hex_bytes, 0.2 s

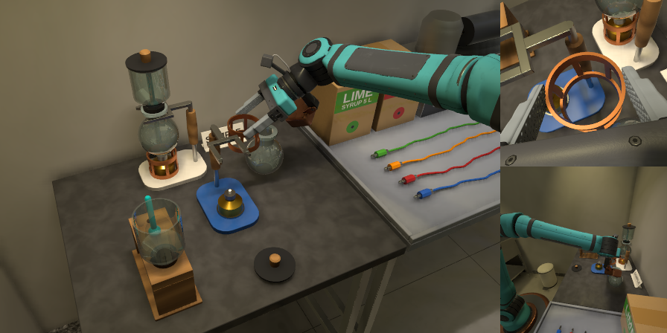R -8 610 857, -76 62 -18, -23 0 97, 77. Camera 811, 0 66 75, 100 0 0

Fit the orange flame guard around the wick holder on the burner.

74A61E8BC800800800635
